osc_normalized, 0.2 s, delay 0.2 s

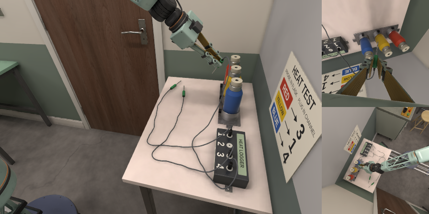R 958 675 318, 67 17 -72, 17 91 37, 16. Camera 945 -158 731, -24 73 -64, 96 26 -7

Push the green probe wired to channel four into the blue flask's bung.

[0.168, -0.034, 0.047, -0.223, -0.186, 0.055, 1.00]
